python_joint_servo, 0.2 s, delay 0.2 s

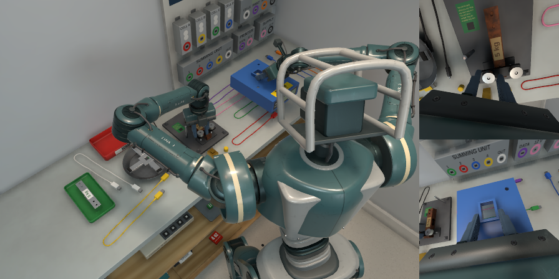R joints 114 34 -115 101 -105 42 49, 586 -73 179, 61 34 -71, 49 -87 1, 41. L joints 110 46 -119 106 -79 73 59, 448 213 68, -1 0 -100, 8 -100 0, 35. Torso joints 364. Base. Camera -384 357 1003, 64 -14 -76, -23 -97 -2
right.servo_j([1.996, 0.600, -2.001, 1.767, -1.841, 0.727, 0.858])
right.gripper.move(0.041)
left.servo_j([1.926, 0.797, -2.071, 1.845, -1.383, 1.281, 1.036])
left.gripper.move(0.035)
torso.move(0.364)
base.move(0.000, 0.000, 0.000)

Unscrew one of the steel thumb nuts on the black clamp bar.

right.servo_j([1.997, 0.602, -2.001, 1.769, -1.843, 0.727, 0.860])
right.gripper.move(0.031)
left.servo_j([1.891, 0.808, -2.028, 1.846, -1.405, 1.307, 0.125])
torso.move(0.365)
